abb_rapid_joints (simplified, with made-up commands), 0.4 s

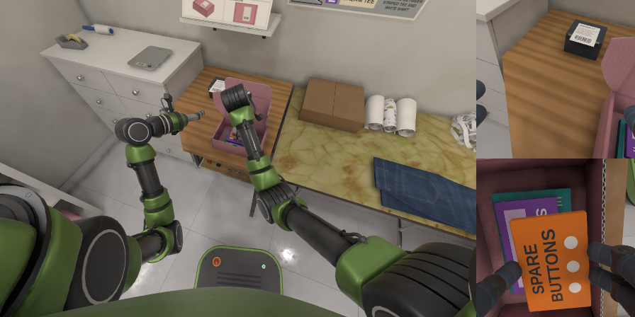R joints -30 36 91 -26 -96 -146, 619 38 846, -2 0 -100, -97 24 2, 55, tips 0 -38 145, 12 34 146, -12 35 146. L joints 17 9 134 51 -90 80, 598 259 956, 87 6 -50, 6 -100 0, 118, tips 0 68 145, 12 -67 146, -12 -67 147. Torso joints 437. Base. Camera 104 8 1430, 54 5 -84, 9 -100 0
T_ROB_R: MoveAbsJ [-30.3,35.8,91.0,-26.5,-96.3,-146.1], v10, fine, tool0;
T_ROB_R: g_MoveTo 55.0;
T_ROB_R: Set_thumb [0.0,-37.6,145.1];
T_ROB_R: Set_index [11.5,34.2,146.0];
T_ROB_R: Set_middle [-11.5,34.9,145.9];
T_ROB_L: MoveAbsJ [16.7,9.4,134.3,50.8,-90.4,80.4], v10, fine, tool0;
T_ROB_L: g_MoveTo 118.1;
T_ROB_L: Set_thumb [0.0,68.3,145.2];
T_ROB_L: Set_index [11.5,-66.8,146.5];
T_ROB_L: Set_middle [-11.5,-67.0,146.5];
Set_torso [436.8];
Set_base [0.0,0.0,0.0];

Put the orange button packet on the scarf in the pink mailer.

T_ROB_R: MoveAbsJ [-30.3,37.6,87.6,-26.3,-94.4,-145.0], v40, fine, tool0;
T_ROB_R: g_MoveTo 40.3;
T_ROB_R: Set_thumb [0.0,-29.3,143.7];
T_ROB_R: Set_index [11.5,27.4,145.1];
T_ROB_R: Set_middle [-11.5,29.1,145.0];
T_ROB_L: MoveAbsJ [16.7,9.4,134.3,50.9,-90.5,80.3], v10, fine, tool0;
T_ROB_L: g_MoveTo 117.9;
T_ROB_L: Set_index [11.5,-67.1,146.4];
T_ROB_L: Set_middle [-11.5,-66.6,146.4];
